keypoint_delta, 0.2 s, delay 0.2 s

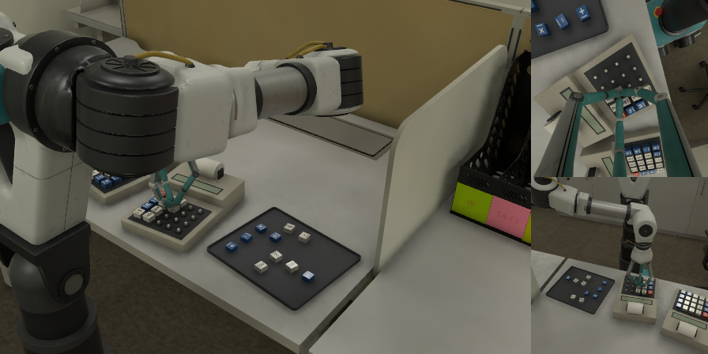R -192 761 1070, 0 100 0, -100 0 2, 6, tips 0 -7 199, 8 5 199, -10 6 200. Camera 821, 1 55 84, 100 -1 0

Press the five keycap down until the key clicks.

R501514500494500500505500500t500504500i495496500m507495500
